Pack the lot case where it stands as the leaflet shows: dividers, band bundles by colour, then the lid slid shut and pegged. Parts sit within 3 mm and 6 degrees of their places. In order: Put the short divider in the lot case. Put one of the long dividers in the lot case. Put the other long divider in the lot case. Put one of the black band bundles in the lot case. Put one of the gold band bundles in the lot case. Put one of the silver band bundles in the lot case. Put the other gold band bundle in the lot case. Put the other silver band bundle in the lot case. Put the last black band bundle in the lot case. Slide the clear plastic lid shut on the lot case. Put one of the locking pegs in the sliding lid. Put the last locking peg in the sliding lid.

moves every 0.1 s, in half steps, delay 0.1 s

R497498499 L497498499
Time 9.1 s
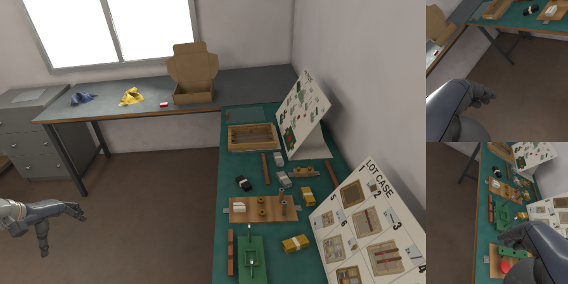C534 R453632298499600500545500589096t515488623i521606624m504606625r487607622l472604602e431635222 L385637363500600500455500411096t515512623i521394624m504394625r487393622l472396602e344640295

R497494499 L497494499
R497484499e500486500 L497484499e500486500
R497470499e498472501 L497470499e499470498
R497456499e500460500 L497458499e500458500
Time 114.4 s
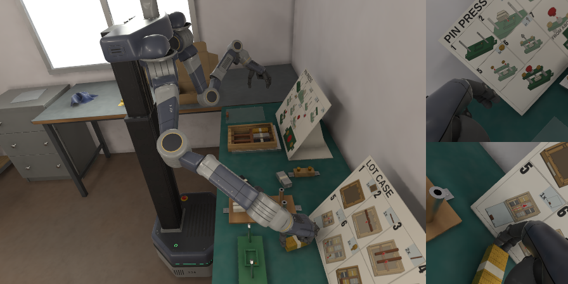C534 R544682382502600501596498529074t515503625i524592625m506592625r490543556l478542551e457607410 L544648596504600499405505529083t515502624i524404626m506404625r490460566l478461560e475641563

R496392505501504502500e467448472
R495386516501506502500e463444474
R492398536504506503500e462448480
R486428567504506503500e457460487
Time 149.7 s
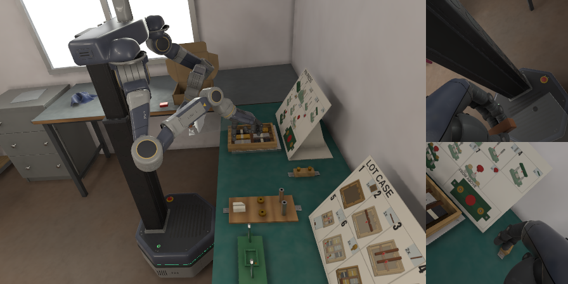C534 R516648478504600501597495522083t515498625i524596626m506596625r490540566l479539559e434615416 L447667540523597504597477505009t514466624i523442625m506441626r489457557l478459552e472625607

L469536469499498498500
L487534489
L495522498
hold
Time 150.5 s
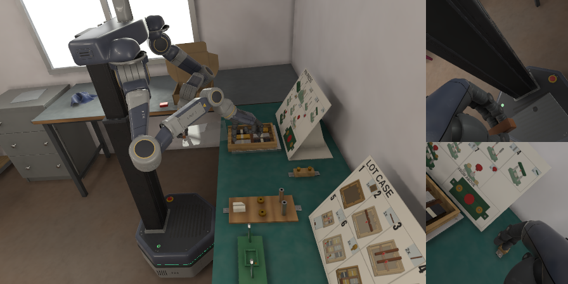C534 R516648478504600501597496522083t515498625i524596626m506596625r490540566l479539559e435615416 L442674534523597504597477506009t514466624i523442625m506441626r490457556l478459551e470628604

R497500504
R498500505 L498498501
hold
R498498501
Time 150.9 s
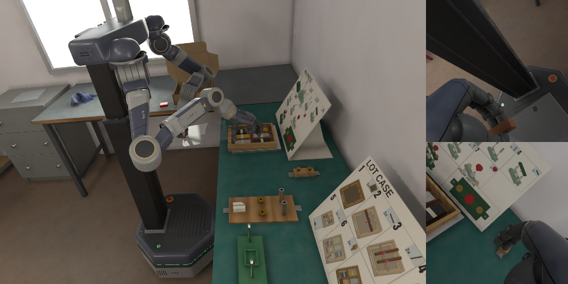C534 R516648478504600501597496522083t515498625i524596626m506596625r490540566l479539559e435615416 L442674534523597504597477506009t514466624i523442625m506441626r490457556l478459551e470628604

hold
hold
L499514503497500504500
L502526504498500508500
L504524503498500508500
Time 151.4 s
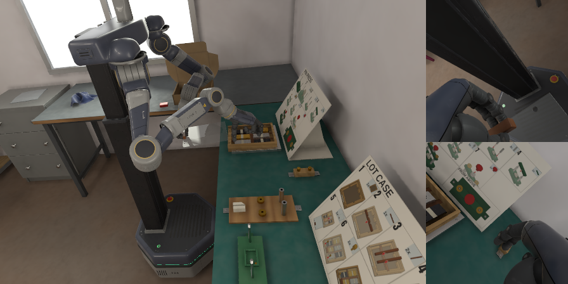C534 R516648478504600501597496522083t515498625i524596626m506596625r490540566l479539559e435615416 L442677534520598503598480506009t514466624i523442625m506441626r490457556l478459551e469629605

L502516499498500505500
L502508492501502502500
L504502486500506500500
L501502490496508497500
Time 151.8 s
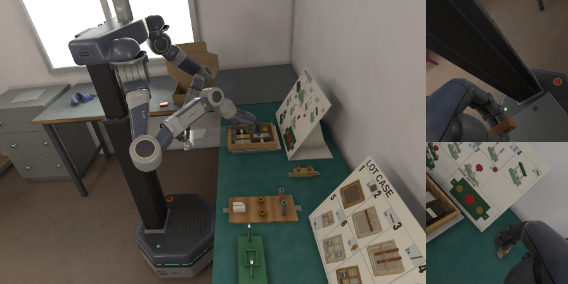C534 R516648478504600501597496522083t515498625i524596626m506596625r490540566l479539559e435615416 L443680533517599502598483505009t515466624i523442625m506441626r490457556l478459551e469629604

L501502497494508497500
L498502501495506498500
hold
hold
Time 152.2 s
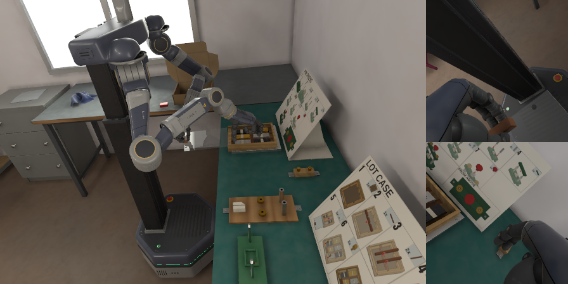C534 R516648478504600501597496522083t515498625i524596626m506596625r490540566l479539559e435615416 L443681532517598498598483501009t515466624i523442625m506441626r490457556l478459551e469629604

hold
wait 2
L499498503
L500498504
hold
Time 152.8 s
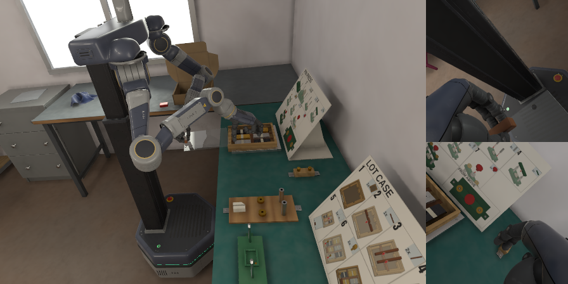C534 R516648478504600501597496522083t515498625i524596626m506596625r490540566l479539559e435615416 L443680532517598498598483501009t515466624i523442625m506441626r490457556l478459551e469629604

hold
L498500501
Lt502472488i499513495
L499500507497502499500
L504502516495506498500
L509502520495510498500
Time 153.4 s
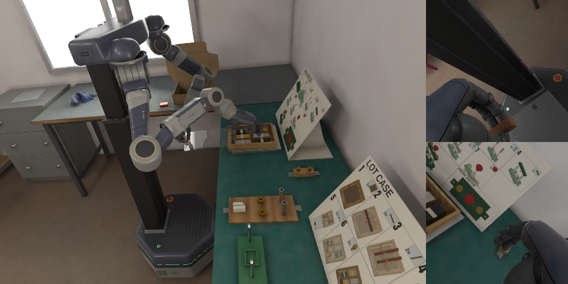C534 R516648478504600501597496522083t515498625i524596626m506596625r490540566l479539559e435615416 L444681533517598497599483500009t515466625i524442625m506441626r490457556l478459551e469628607

L514500517499508498500
L514500513501506497500
hold
hold
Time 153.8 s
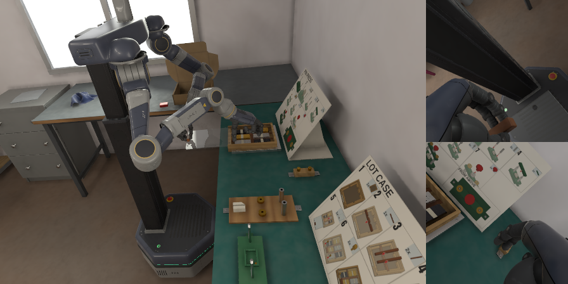C534 R516648478504600501597496522083t515498625i524596626m506596625r490540566l479539559e435615416 L447681536518598495598482495009t515466625i525442625m506441625r490457556l478459551e470626609

hold
L516498505501500497500
L539496509503500496500
L566498508503498496500
